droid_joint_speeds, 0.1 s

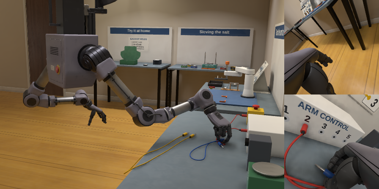R joints 28 22 75 -15 -89 71, 550 -544 797, 5 0 -100, 18 -98 0, 23, tips 16 28 124, 22 66 125, 5 66 125, -11 40 66, -27 37 59. L joints -36 22 128 8 -54 16, 299 333 688, 0 0 -100, -100 1 0, 96, tips 15 12 123, 26 -105 124, 5 -106 125, -16 -106 122, -40 -102 103. Torso joints 356. Base. Camera -569 -1492 1301, 55 81 -20, 83 -56 2

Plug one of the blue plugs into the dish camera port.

[-0.03, 0.01, 0.05, 0.01, -0.02, 0.00, 0.75, 0.000, 0.000, 0.000, 0.000, 0.000, 0.000, 0.000, 0.000, 0.000, 0.000, 0.000, 0.000, 0.000, 0.000, 0.000, 0.00, 0.02, 0.00, 0.00, 0.00, 0.01, 0.00, 0.000, 0.000, 0.000, 0.000, 0.000, 0.000, 0.000, 0.000, 0.000, 0.000, 0.000, 0.000, 0.000, 0.000, 0.000, 0.000, 0.000, 0.000, 0.00]
